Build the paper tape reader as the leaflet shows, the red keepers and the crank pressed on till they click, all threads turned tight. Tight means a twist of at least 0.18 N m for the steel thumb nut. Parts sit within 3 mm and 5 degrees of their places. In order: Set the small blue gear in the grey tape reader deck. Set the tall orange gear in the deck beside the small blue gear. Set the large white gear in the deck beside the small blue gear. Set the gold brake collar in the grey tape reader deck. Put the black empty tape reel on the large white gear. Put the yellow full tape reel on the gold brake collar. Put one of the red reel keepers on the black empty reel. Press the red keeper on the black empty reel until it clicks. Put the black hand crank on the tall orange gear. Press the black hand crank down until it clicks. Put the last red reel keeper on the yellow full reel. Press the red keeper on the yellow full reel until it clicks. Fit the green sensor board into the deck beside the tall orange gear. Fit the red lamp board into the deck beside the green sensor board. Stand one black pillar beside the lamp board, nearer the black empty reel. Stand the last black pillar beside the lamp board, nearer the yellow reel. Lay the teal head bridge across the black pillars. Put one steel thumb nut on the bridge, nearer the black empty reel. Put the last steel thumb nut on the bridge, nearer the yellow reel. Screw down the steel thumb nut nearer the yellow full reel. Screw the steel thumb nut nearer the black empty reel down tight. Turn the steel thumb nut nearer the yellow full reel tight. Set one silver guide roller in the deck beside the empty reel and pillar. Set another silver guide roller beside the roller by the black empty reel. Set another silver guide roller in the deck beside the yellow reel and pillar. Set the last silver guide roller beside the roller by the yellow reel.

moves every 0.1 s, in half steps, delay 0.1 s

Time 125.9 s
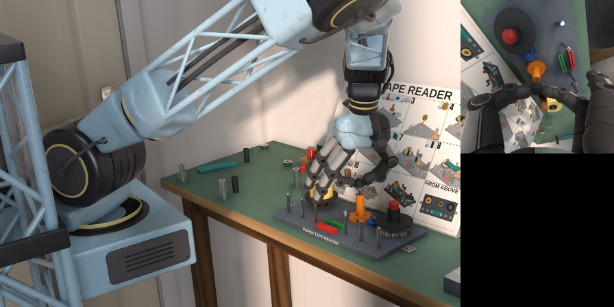C518 R560630570494598517401496484018t500478657i530601674m500519660r470600673e533512460

R502512500
R499512502
R500512500
R500510500
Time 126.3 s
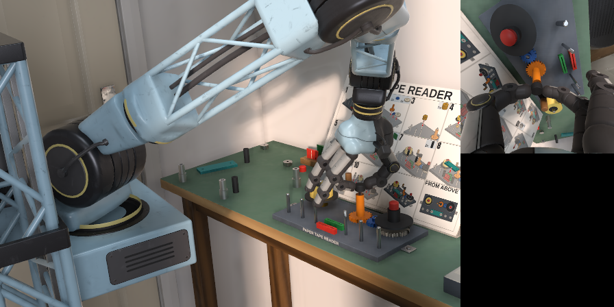C518 R560632570491598518402494484018t500478657i530601674m500519660r470600673e535516458

R500508500
R500506500
hold
hold
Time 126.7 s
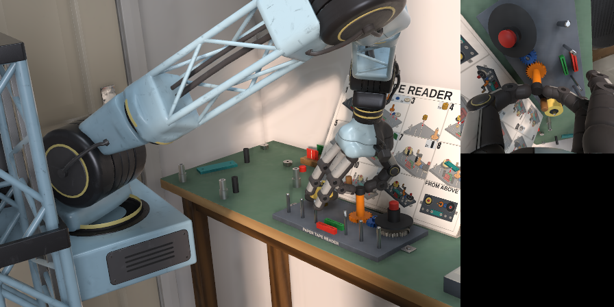C518 R560634570491598518402494484018t500478657i530601674m500519660r470600673e536517459

hold
Rt500501500m500497499
Rt500500499m500499500
Rt500499500m500501500
Rt500499500
Rt500499500m500501500
Rt500498500m500502500
Rt500494501i500502499m500506500r500502499
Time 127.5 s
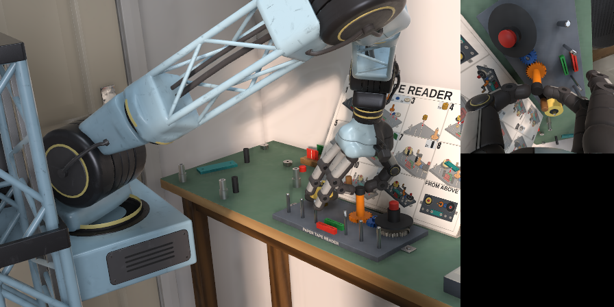C518 R560634570491598518402494484021t500477657i530601674m500520660r470600673e536517459

Rt500494501i500512492m500507500r500513493
Rt500496501i500516490m500505500r500516490
Ri500516489r500516489
Ri500513490r500513490
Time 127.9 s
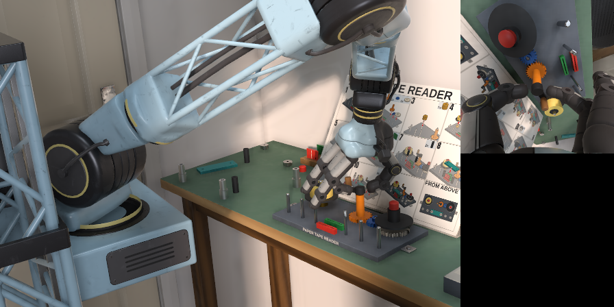C518 R560634570491598518402494484032t500472658i530613666m500527660r470613667e536517459

Ri500509493r500509493
R500494500495502497500i500506495r500506495
R498486500488506495500
R496478501479510491500
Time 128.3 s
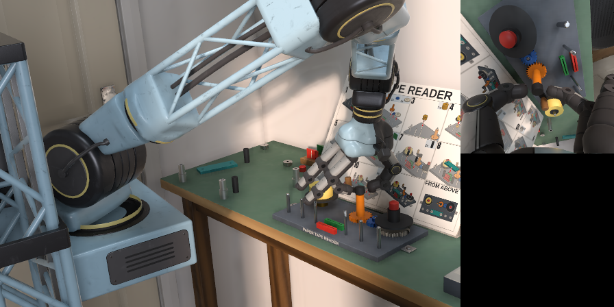C518 R560633570493598516401495485033t500471658i530624658m500527660r470623658e536516459

R498478500472512488500i500503497
R500482500475510490500
R500490500
hold
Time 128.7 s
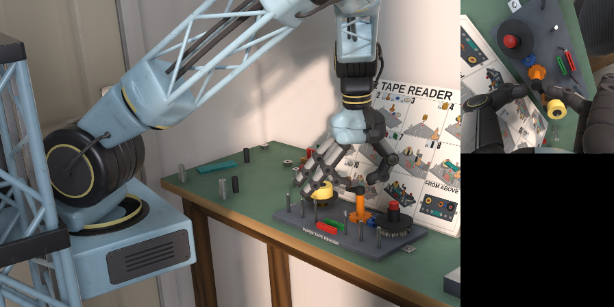C518 R560629570500600500400500492033t500471658i530622659m500527660r470624657e532504472

hold
Rt500504500i500502498m500496500
Rt500505500m500495500
R500500500m500495500
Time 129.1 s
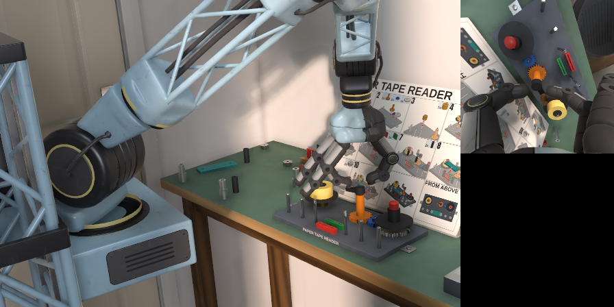C518 R560629570500600500400500492030t500473658i530622660m500525660r470624657e532504474

Rt500504500i500503497m500495500
Rm500495500
Rt500503500m500495500
Rt500503500m500495500
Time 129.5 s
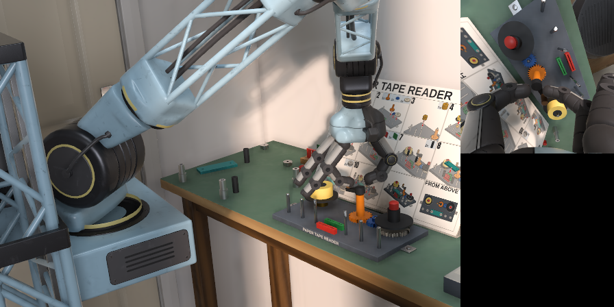C518 R560629570500600500400500492019t500477658i530621660m500519660r470624657e532504474

Rt500504500m500495500
Rt500504500m500495500
Rt500504500m500494500
Rt500504500m500494500
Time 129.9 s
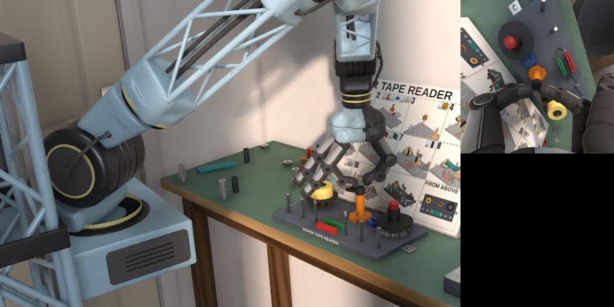C518 R560629570500600500400500492010t500480658i530621661m500514660r470624657e532504474

Rt500505499m500494499
Rt500505499
Rt500505500m500497500
Rt500505500
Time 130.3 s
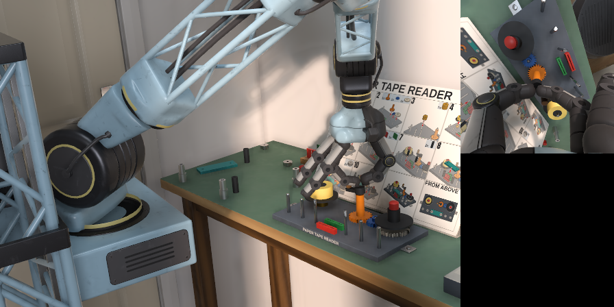C518 R560629570500600500400500492000t500485658i530621661m500508660r470624657e532504474

Rt500505500m500499500
Rt500501499m500498499
Rt500502498i500501499m500496498r500496504
Ri500499501r500493506
R500504500i500498501m500496498r500493506
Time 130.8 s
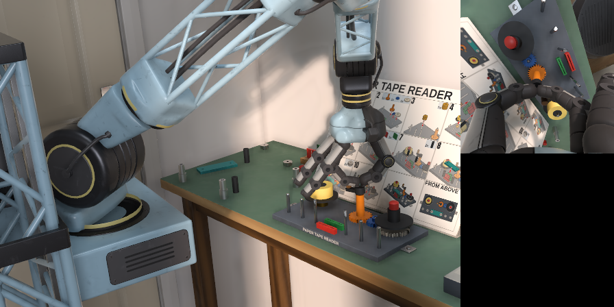C518 R560629570500600500400500492000t500487659i530620661m500508661r470624658e532504474

R500512500i500498501
R500518500r500496503
R500518500i500494504r500496503
R500520500t500509495m500485491r500497502e511514503
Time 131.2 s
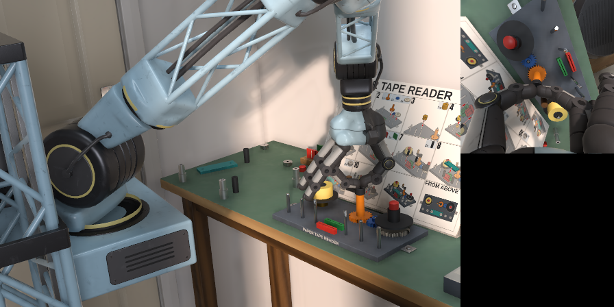C518 R560631570500600500400500492000t500488657i530617663m500507660r470617663e533504474

R500526500498500500500t500516490i500493505m500475482r500496503e513516503
R498530499t500520487i500492505m500469477r500493504
R496532499t500519489i500492505m500471479r500492505
R496532499i500492505m500471481r500492505
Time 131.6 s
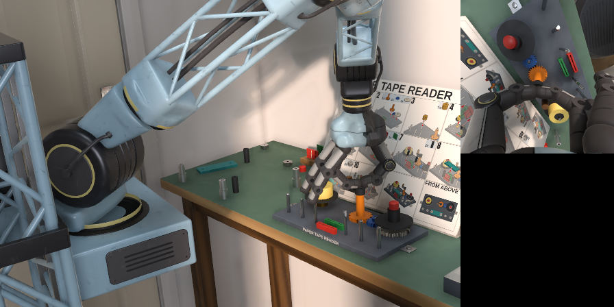C518 R560632570500600499400500492000t500489654i530610668m500505656r470612667e534505474

Ri500492505r500492505
Rt500518491i500491504r500492505
hold
Ri500495502r500496502
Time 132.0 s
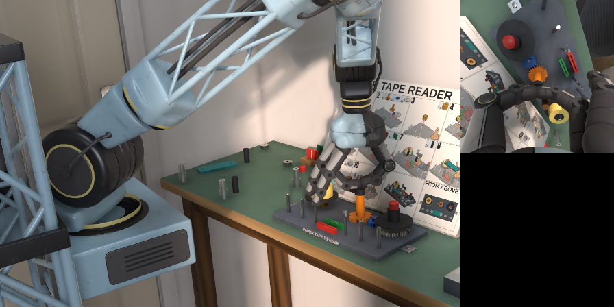C518 R560632570501600499400501492000t500489653i530600674m500506655r470602673e534505475

R493516496500502502500t500515493i500501500m500475485r500501499
R486488493499506502500t500503499i500512494m500491496r500512493
R467462500499516502500t500488503i500521488m500512503r500520487
R443444521500528502500t500483503i500518489m500520503r500521485e466452513
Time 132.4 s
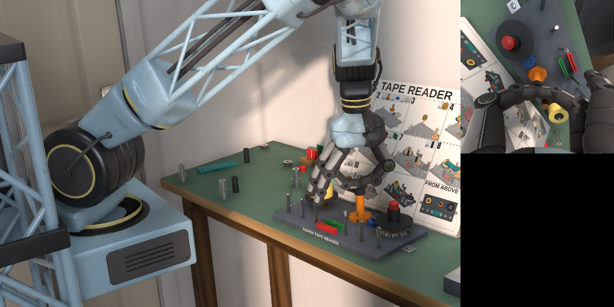C518 R559631569500600499400500494000t500489655i530599674m500505657r470602673e533504474

R434450548501538504500t500485503i500516489
R438468573501540504500i500511491r500509492
R449486591499540504500
R455496600501540504500t500498500e508494589
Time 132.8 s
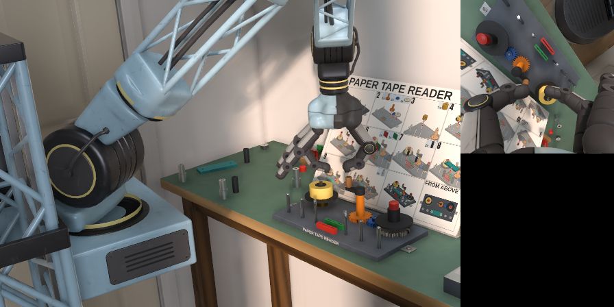C518 R547622578498600500402498518027t500474658i530622660m500524660r470622659e527495481

R464504604501540504500i500504496e514506589
R468508603503540503500
R473512606503540503500
R475516605503540503500
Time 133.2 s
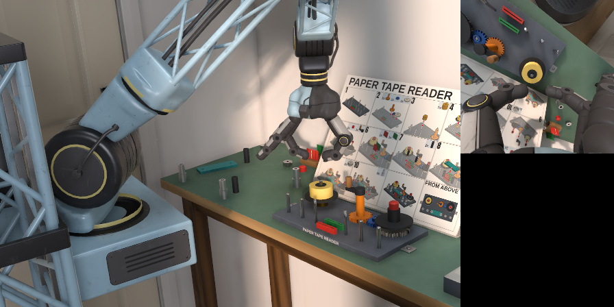C518 R539622599496600501411496545030t500472658i530621660m500525660r470624657e528494500

R479520604503540503500e510520590
R483522603504540501500e508524589
R487526602504538501500
R491530603504538501500
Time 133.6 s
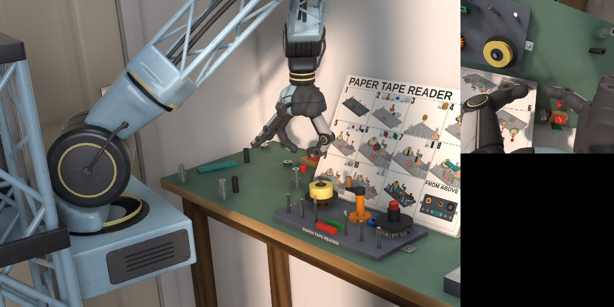C518 R535626620495600503428494569030t500472658i530622660m500525660r470624657e530498519

R495534604504540501500
R501536603504540501500
R507542599504540501500e501544584
R518548595506538499500e502548580
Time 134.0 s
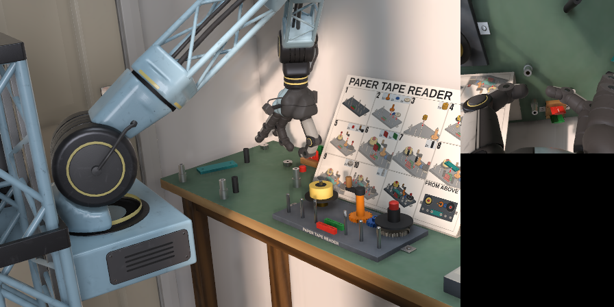C518 R533633642495600506450492586030t500472658i530622660m500525660r470624656e530505539

R524552579506534499500e501548568
R527552557504526499500e503544551
R522540531502516500500
R514520513
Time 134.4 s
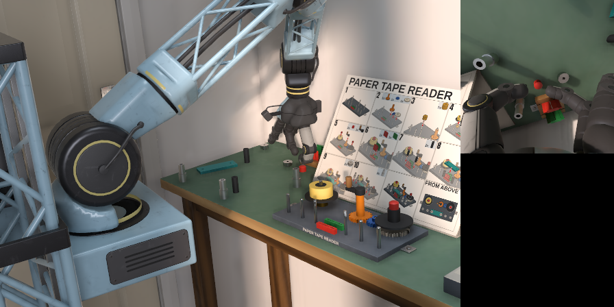C518 R537643658496600509473490596030t500472658i530622660m500525660r470624656e530515554

hold
hold
R501498498502500500500
hold
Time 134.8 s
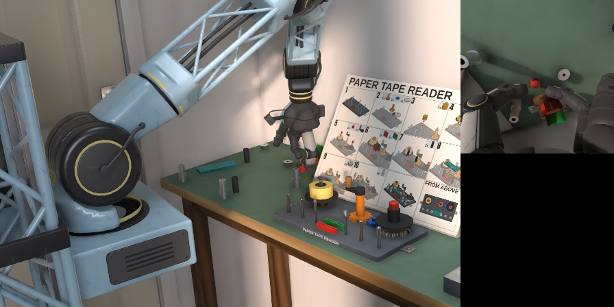C518 R539646660497599510475490596030t500472658i530622660m500525660r470624656e530517555

hold
R500514500
R500526500
R500532498500500498500
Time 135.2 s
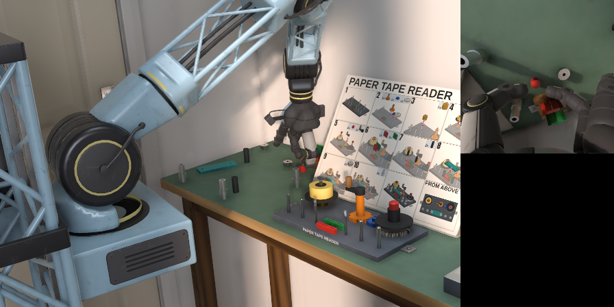C518 R539646660497599510475489596030t500472658i530622660m500525660r470624656e530517555

R500524498
R500514498
hold
R500500500
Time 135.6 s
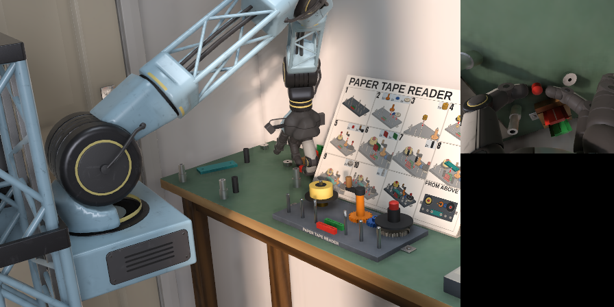C518 R539651660498599510475490596030t500472658i530622660m500525660r470624656e531519557

Rt500504500i500503497m500497500
Rt500505500m500495500
Rt500505500m500495500
Rt500504500m500495500
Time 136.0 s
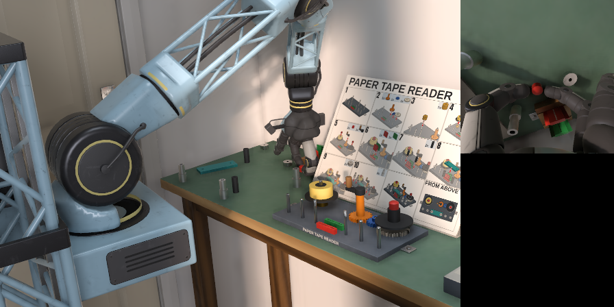C518 R539651660498599510475490596024t500475658i530621660m500522660r470624656e531519557

Rt500503500m500495500
Rt500503500
Rt500499500m500499500
Rt500500499i500503497m500498498r500499501
Ri500499500m500496498r500496503
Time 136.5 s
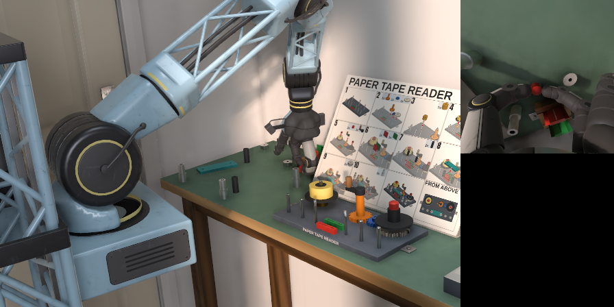C518 R539651660498599510475490596017t500478658i530621661m500518660r470624656e531519557

Rt500502499i500497502r500495505
Ri500497503r500494505
Rt500503499i500499501r500494505
Rr500492506
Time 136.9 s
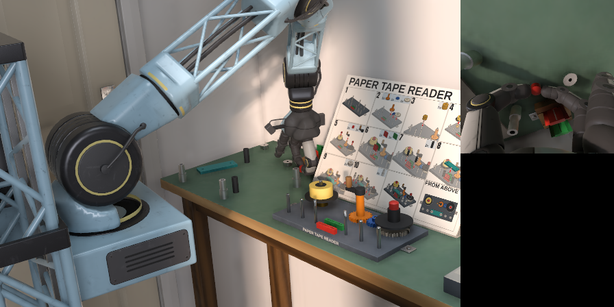C518 R539652660498599510475490596017t500477658i530614666m500517659r470620660e531519557

Ri500499500m500497499r500492505
Rr500493505
R500486498m500496499r500494504
R497464497i500495503r500496503
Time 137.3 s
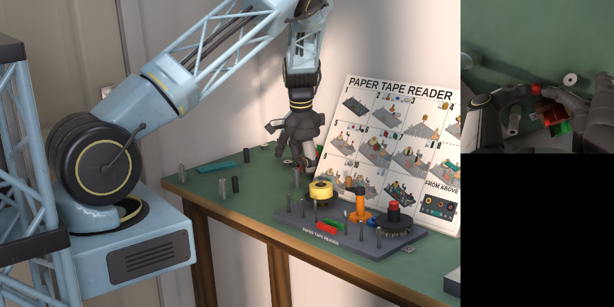C518 R539652660498599510475490596016t500478657i530613666m500517660r470611667e531519557

R496440483i500493504r500495503
R494426458e490444451
R495430431i500496503e489436433
R498442412498500500500e489434422
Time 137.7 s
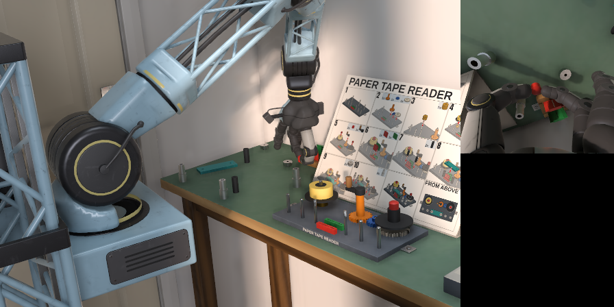C518 R538641656498599510475490596016t500478658i530607669m500517660r470606670e529512551

R500458401e488440419
R502468394498502500500e487446417
R505478389e487452415
R505484389498500500500e487456415
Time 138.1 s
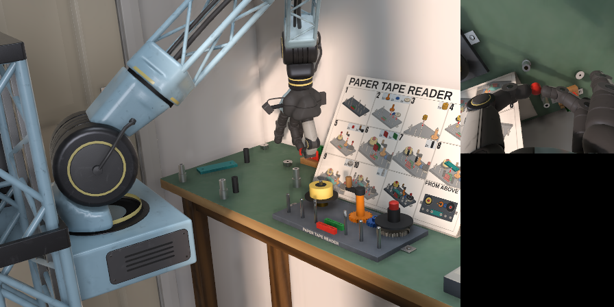C518 R538631637499599510475490596016t500478658i530606671m500517660r470605671e526499535

R508490391
R509494390
R511498390
R512502392
